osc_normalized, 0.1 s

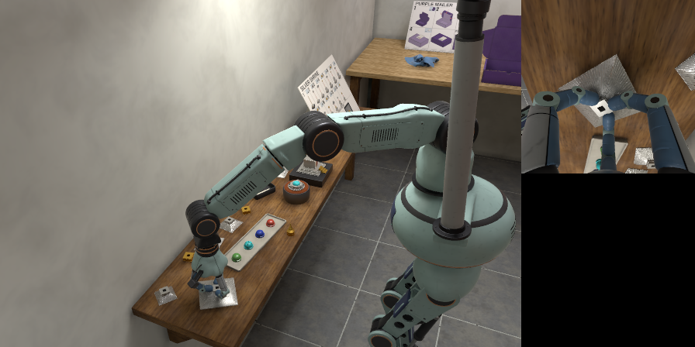R 475 475 18, 0 0 -100, 91 -42 0, 18, tips 0 -22 132, 7 4 131, -17 11 132. Base. Camera -73 1186 961, 40 -74 -54, -90 -44 -5

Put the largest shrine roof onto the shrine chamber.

[0.003, -0.003, 0.062, 0.000, 0.000, 0.000, 0.95, 0.000, 0.000, 0.000, 0.000, 0.000, 0.000, 0.000, 0.000, 0.000, 0.000, 0.000, 0.000]
